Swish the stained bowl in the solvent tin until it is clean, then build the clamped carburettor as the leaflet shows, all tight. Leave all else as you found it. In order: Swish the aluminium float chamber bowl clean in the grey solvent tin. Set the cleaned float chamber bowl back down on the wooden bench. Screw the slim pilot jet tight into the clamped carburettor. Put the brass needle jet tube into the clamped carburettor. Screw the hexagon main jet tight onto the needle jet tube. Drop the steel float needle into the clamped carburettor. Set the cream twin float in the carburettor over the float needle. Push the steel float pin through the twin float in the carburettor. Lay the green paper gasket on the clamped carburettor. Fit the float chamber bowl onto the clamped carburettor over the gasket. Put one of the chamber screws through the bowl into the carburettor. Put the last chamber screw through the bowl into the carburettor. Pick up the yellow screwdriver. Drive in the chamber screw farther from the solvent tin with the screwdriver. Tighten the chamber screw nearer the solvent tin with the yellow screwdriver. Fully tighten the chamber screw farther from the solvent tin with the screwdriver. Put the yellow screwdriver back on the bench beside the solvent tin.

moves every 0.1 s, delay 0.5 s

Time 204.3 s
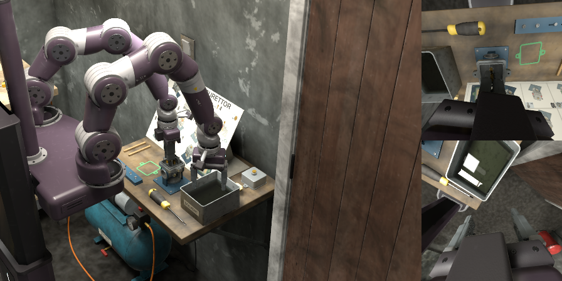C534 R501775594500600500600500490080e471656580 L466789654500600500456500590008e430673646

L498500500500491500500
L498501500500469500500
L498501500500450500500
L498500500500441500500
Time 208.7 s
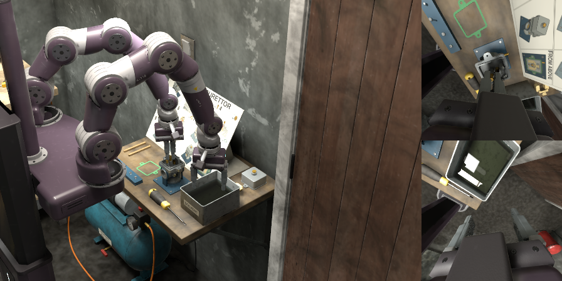C534 R501775594500600500600500490080e471656580 L466789655500600500600500503009e430673646

L495500500501560501500
L495500500501560501500
L495500500501560501500
L495500501501560501500
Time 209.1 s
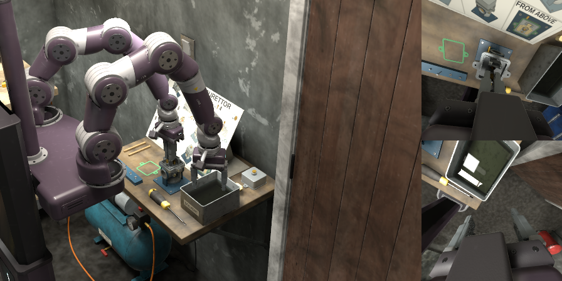C534 R501775594500600500600500490080e471655580 L467789654501600500567500426009e430673646

L495500501501560501500
L495500501501560501500
L495500502501560501500
L496500502501559500500
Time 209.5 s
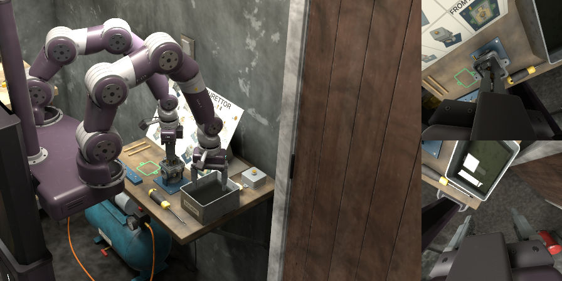C534 R501775594500600500600500490080e471655580 L467789654501600500486500401009e430673646

L496500502501560500500
L496500502502560500500
L497500503502560500500
L497500502501560500500
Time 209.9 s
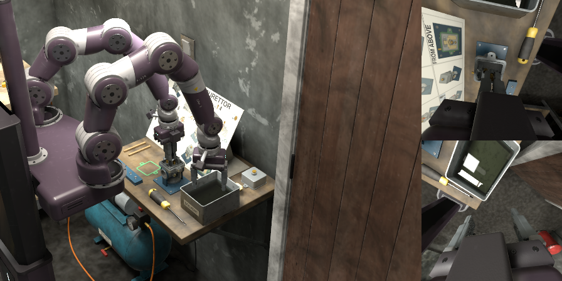C534 R501775594500600500600500490080e471655580 L467789654500600499415500447009e430673646

L497500502501560500500
L498500502501551500500
L498500502501528500500
L498500502501509500500
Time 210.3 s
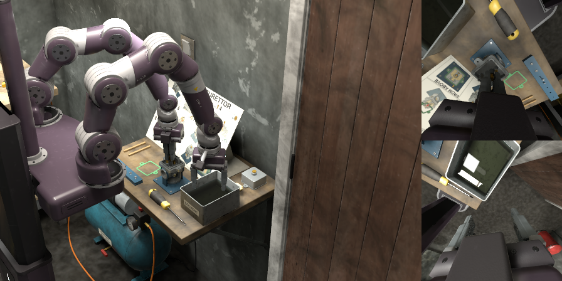C534 R501775594500600500600500490080e471656580 L466789654500600500405501530009e430673646

hold
hold
L499499501500500500500
hold
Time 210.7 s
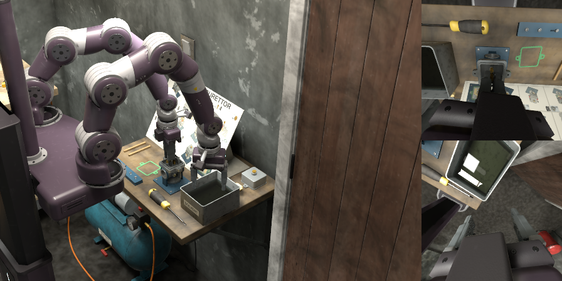C534 R501775594500600500600500490080e471656580 L466789654500600499453501588009e430673646

hold
hold
L499499500500499500510
L499499500500499500509
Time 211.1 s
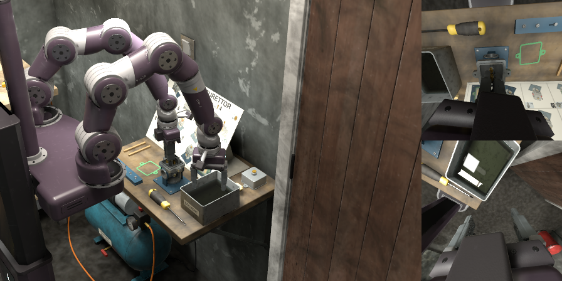C534 R501775594500600500600500490080e471656580 L466789654500600500456500590009e430673646

hold
hold
L498499500500495500500
L498500501500473500500
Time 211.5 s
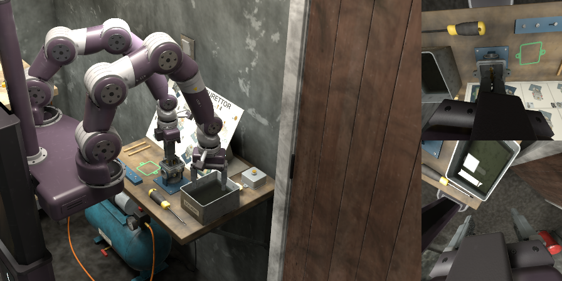C534 R501775594500600500600500490080e471656580 L466789654500600500456500590009e430673646

L498500501500452500500
L499500501500442500500
L499499500500440500500
L499499500500439500500
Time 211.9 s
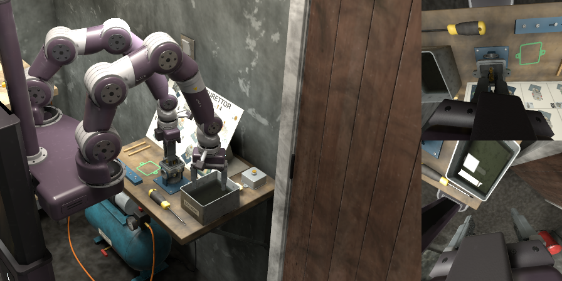C534 R501775594500600500600500490080e471656580 L466789654500600500455500589018e430673646

L499499500500439500500
L501498500500440499500
L502498501500440499500
L502498502500439499500
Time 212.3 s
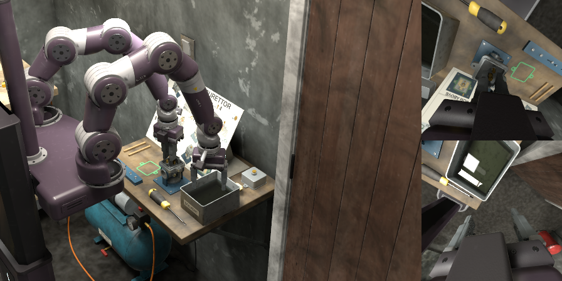C534 R501775594500600500600500490080e471656580 L466790654500600500409500542018e430673646

L502498503500440499500
L501499503500440499500
L499500501500440500500
L498499499500440500500
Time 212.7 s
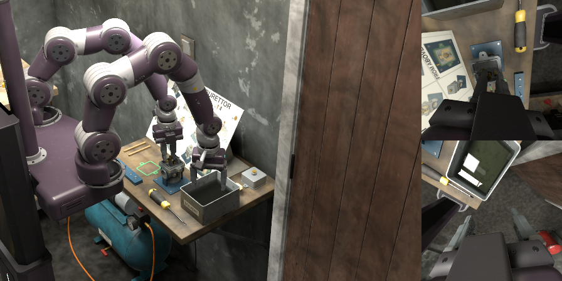C534 R501775594500600500600500490080e471656580 L465790654499600500410499457021e430673646

L498499499500440500500
L499499499500440499500
L499499500500439499500
L499499500499440500500
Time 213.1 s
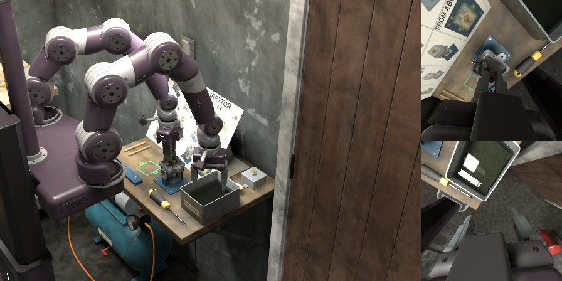C534 R501775594500600500600500490080e471656580 L466789655500600500475500403018e430673646

L499499501499440500500
L499499500500441500500
L498499500500440500500
L498499500500440499500
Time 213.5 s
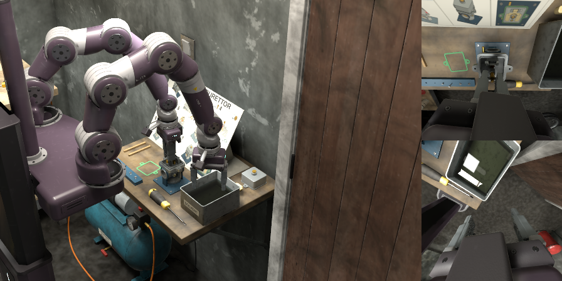C534 R501775594500600500600500490080e471656580 L466789654500600500558500419018e430673646

L499499500500439499500
L499499500499440500500
L499499500499445500500
L499499500500466500500
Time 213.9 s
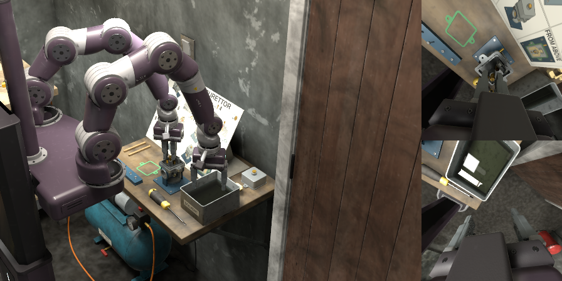C534 R501775594500600500600500490080e471656580 L466789654499600500600501492018e430673646

hold
hold
L498500500500501499482
hold
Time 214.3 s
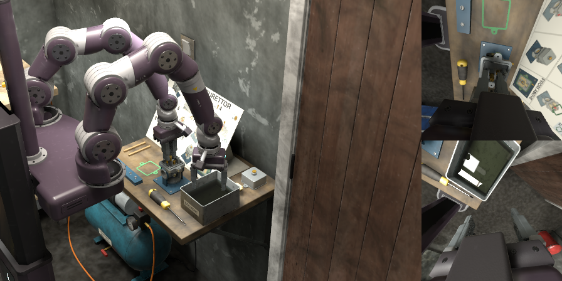C534 R501775594500600500600500490080e471656580 L466789654500600499570501571018e430673646

L499499500500500500500
hold
hold
L499499499500515500500
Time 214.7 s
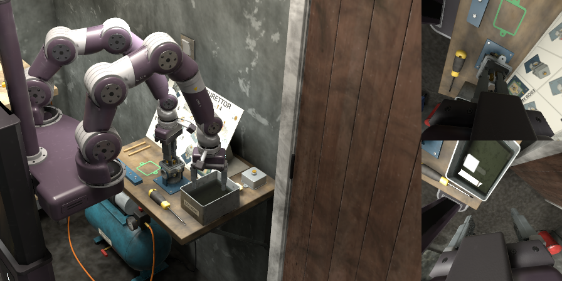C534 R501775594500600500600500490080e471656580 L466789654500600500555500583018e430672646

L498499499500539500500
L498499499501555500500
L498499499501560500500
L498499499500560500500
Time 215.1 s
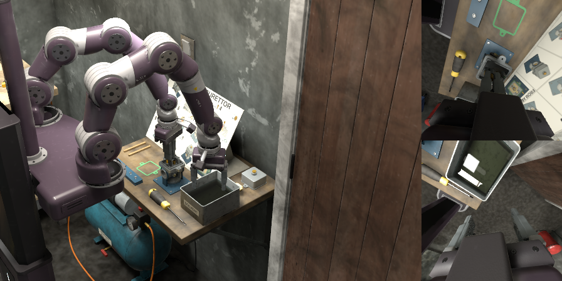C534 R501775594500600500600500490080e471656580 L466789654500600500555500583008e430672646

L497499499500561500500
L497499499500561500500
L496499499501561501500
L496499499501561501500
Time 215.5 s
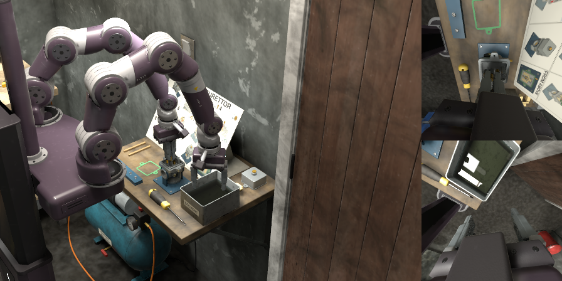C534 R501775594500600500600500490080e471656580 L466789655500600500591500541008e430672646

L496499499500561501500
L495499499500561501500
L495500499501560501500
L495500500501560501500
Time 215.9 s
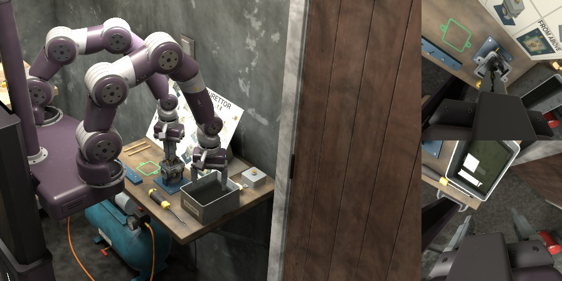C534 R501775594500600500600500490080e471655580 L467789655500600500590500456008e430672646

L495500500501561501500
L495500501501561501500
L495500501501561501500
L495500502501561501500
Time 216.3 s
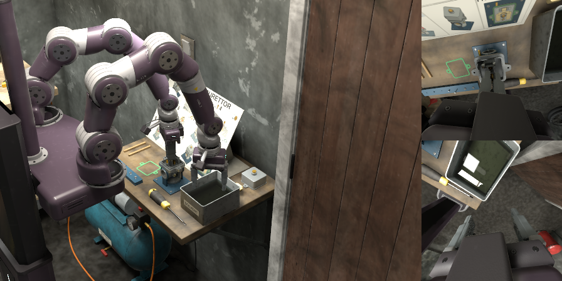C534 R501775594500600500600500490080e471655580 L467789654500600500524500403008e430673646

L495500502501561501500
L495500502501560500500
L496500503502560500500
L496500503502561500500
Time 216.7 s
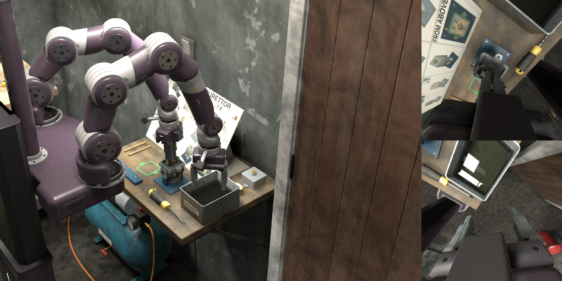C534 R501775594500600500600500490080e471655580 L467789654501600500441500419008e430673646

L497500503501561500500
L497500503501560500500
L498500503501560500500
L498500502501546500500
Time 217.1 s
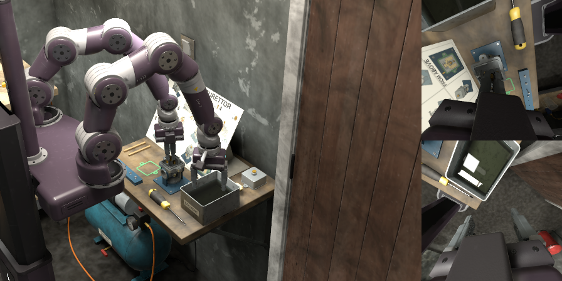C534 R501775594500600500600500490080e471656580 L466789654500600499400500493008e430673646

L498500502501522499500
hold
L498500502501501500500
hold
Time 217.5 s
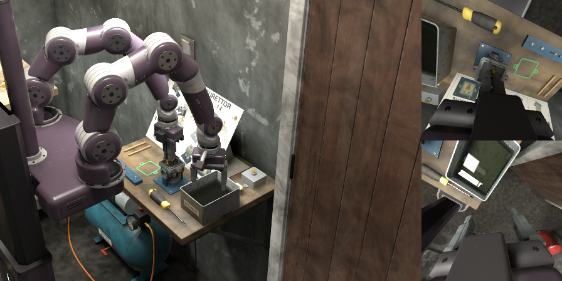C534 R501775594500600500600500490080e471656580 L466789654500600499431501572008e430673646

hold
L499499501500500500500
hold
hold
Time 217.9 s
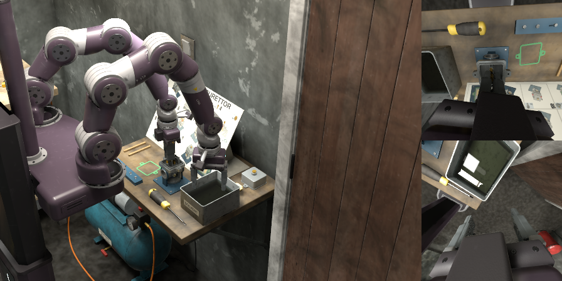C534 R501775594500600500600500490080e471656580 L466789654500600499455501589008e430673646

hold
hold
L499499500
hold
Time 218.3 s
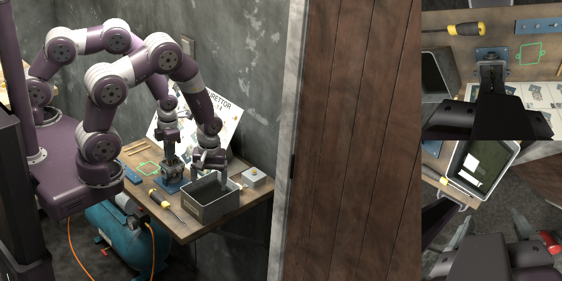C534 R501775594500600500600500490080e471656580 L466789654500600499456500590008e430673646

hold
hold
L499499500500500500510
L499499500500500500509
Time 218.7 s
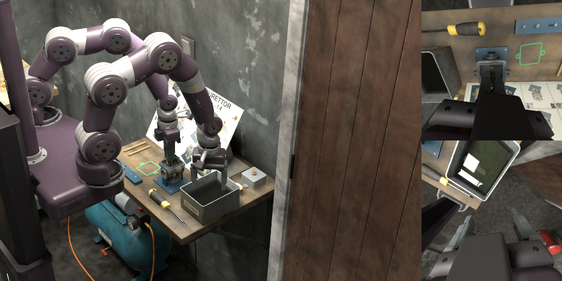C534 R501775594500600500600500490080e471656580 L466789654500600499456500590008e430673646

hold
hold
L498500500500493500500
L498500501500471500500
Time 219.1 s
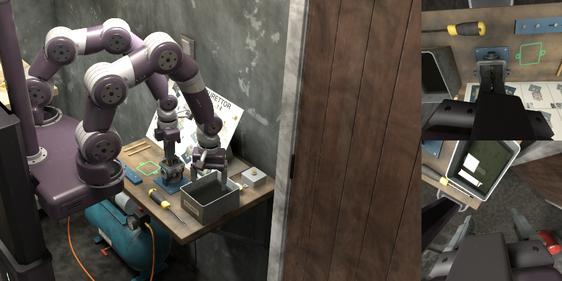C534 R501775594500600500600500490080e471656580 L466789654500600499456500590008e430673646

L498499502500451500500
L499499501500441499500
L499499500500440500500
L499499500500440500500
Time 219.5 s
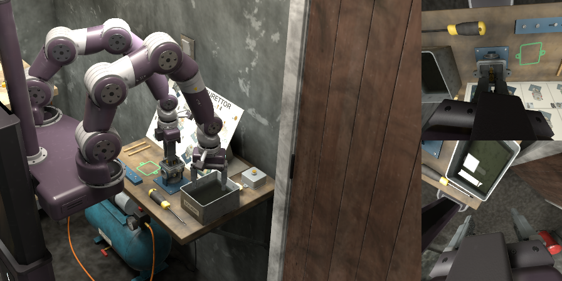C534 R501775594500600500600500490080e471656580 L466789654500600499455500589017e430673646

L499499500500440500500
L501499500500440499500
L502499501500440499500
L500500501500440500500
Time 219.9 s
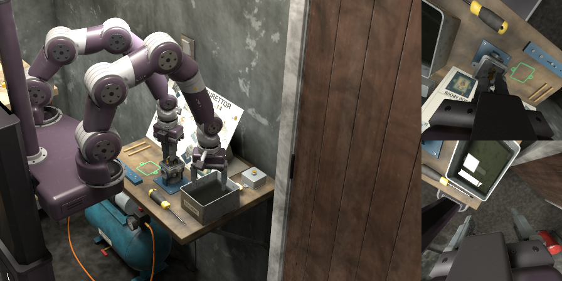C534 R501775594500600500600500490080e471656580 L466790654500600500408500539017e430673646

L499499500500440500500
L498499499500439500500
L498499499499440499500
L499499500499440499500
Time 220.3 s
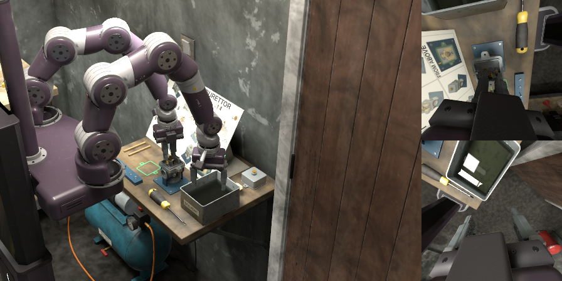C534 R501775594500600500600500490080e471656580 L466789654500600500411500455017e430672646

L499499500500440500500
L499499500500440500500
L499499500499441500500
L498499500499440500500
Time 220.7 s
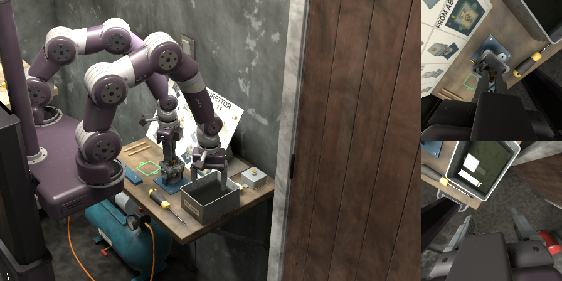C534 R501775594500600500600500490080e471656580 L466789654500600500478500403017e430673646

L499499500500440500500
L499499500500440500500
L499499500500440499500
L498499500500440499500
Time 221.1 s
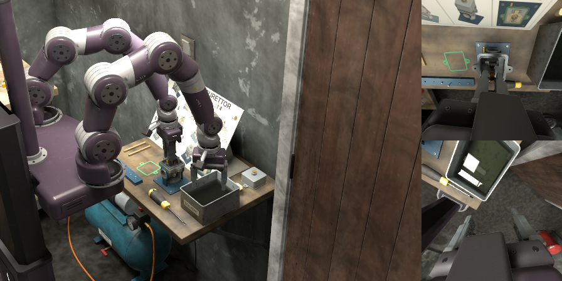C534 R501775594500600500600500490080e471656580 L466789654500600500560500420017e430673646

L498499500500439499500
L499499500499440500500
L499499500499447500500
L499499500500470500500
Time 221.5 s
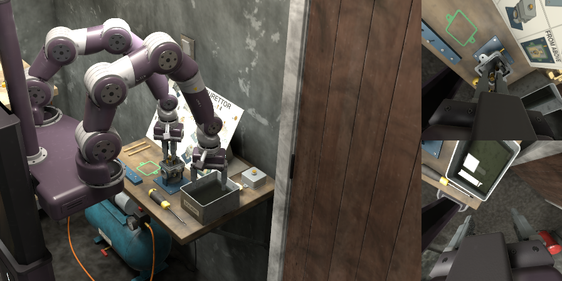C534 R501775594500600500600500490080e471656580 L466789654499600500600501494017e430673646

L499500500500489500500
hold
L498499500
L498499500500501499483
